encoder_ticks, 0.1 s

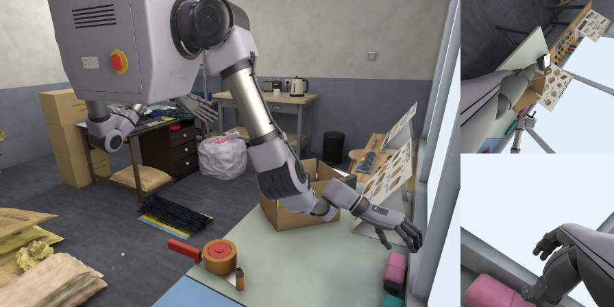R joints -7 24 60 -42 -71 119, 278 -650 109, -7 -46 -88, -12 -87 47, 55, tips 15 13 125, 24 82 125, 5 82 125, -14 81 121, -35 82 110. L joints 9 14 122 80 -85 109, 461 82 469, -5 -96 27, -42 26 87, 29, tips 55 -104 74, 30 -143 97, 5 -153 102, -20 -147 95, -44 -122 85. Torso joints 590. Base. Camera -518 -530 646, 83 44 -35, 46 -89 -3
1965,2326,2733,1567,1237,3407,55,15,13,125,24,82,125,5,82,125,-14,81,121,-35,82,110,2149,2208,3442,2958,1077,3283,29,55,-104,74,30,-143,97,5,-153,102,-20,-147,95,-44,-122,85,590,0,0,2048

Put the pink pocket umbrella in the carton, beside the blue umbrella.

2039,2299,2535,1465,1306,3519,50,15,15,124,24,80,125,5,80,125,-14,80,121,-35,81,110,2149,2208,3442,2958,1077,3283,29,56,-105,74,30,-144,97,5,-153,102,-20,-147,95,-44,-122,85,590,0,0,2048
